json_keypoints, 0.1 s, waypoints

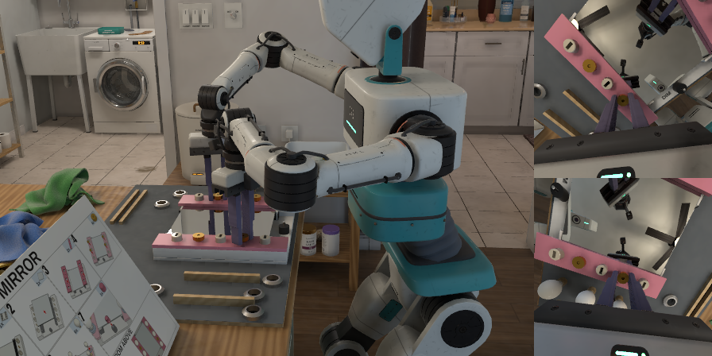R 460 -164 63, 0 0 -100, 100 2 0, 25. L 405 88 64, 0 0 -100, -70 -71 0, 25. Base. Camera 430 1302 651, -6 -94 -35, -100 7 -2
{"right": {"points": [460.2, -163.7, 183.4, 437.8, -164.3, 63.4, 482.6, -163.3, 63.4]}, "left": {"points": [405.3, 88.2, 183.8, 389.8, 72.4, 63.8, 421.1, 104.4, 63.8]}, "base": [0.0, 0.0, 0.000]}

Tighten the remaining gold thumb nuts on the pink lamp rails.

{"right": {"points": [459.7, -163.1, 182.1, 432.6, -159.3, 62.1, 486.8, -167.1, 62.1]}, "left": {"points": [405.0, 87.3, 182.1, 383.1, 71.3, 62.1, 427.3, 103.6, 62.2]}}
